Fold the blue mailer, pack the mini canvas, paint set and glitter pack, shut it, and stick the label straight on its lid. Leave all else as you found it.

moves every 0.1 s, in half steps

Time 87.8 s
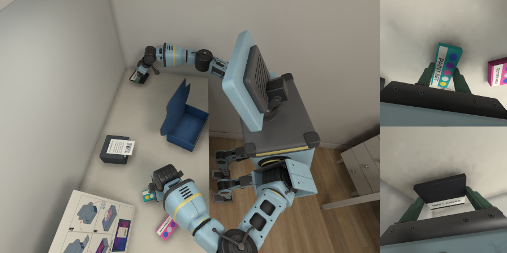C556 R436707481459591511473500404099e536656470 L486708295480598493531500405044e547636243

R507434496 L521428508
R510434493e508462506 L531424511e518484490
R512444492 L538428515e518486490
R511462494 L542442514e514492491
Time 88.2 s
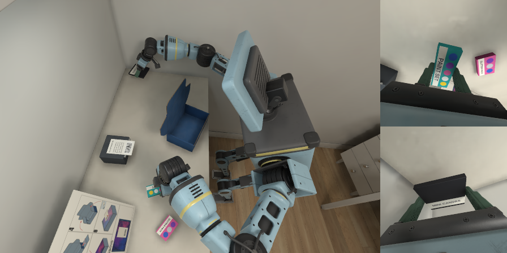C556 R439693480459591511473500404099e538648472 L492693297480598494531500405044e551632241

R505480496 L526464510
hold
R499500498 L500502500
hold
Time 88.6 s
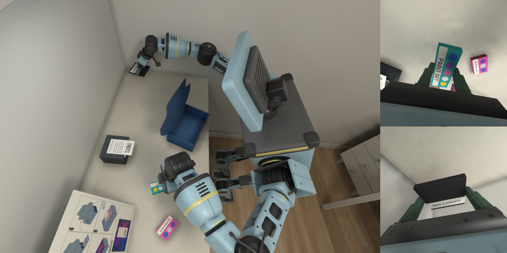C556 R439691479459591511473500404099e538647472 L495688299480598493531500405044e552631240

B500501500
B498503497
R500500500 B496508492
B494515487
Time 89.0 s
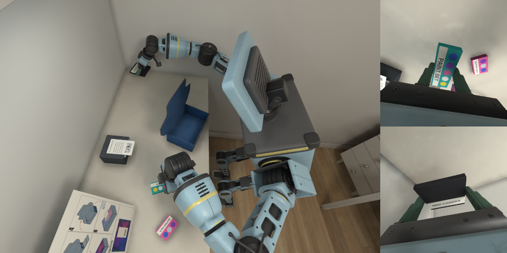C556 R440691480459591511473499404099e540647472 L495689299480598493531500405044e552631239

L501498497 B492521482
R501498496502500499500 B490526477
B488530473
B486533470
